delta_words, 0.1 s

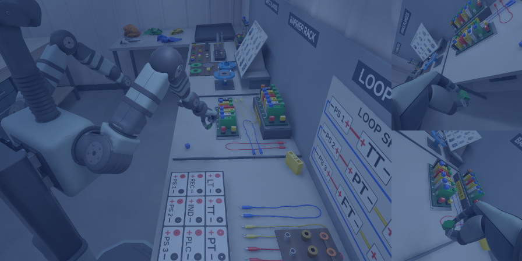R 17 632 894, 1 100 1, 78 -1 62, 7, tips 13 25 104, 13 53 105, 6 38 52, -8 36 47. L -283 635 1088, 0 100 0, -78 0 -62, 8, tips 12 -24 104, 13 -51 105, 6 -38 53, -8 -36 46. Base. Camera 796, -4 59 80, 100 7 0

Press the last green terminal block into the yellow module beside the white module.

R down 1 away 3 tipaway 0 close 7t501514496i503487496m500500501r500499501 L down 2 away 3 tipaway 0 close 8t502486496i502514495m500500500r500500500 B516519482
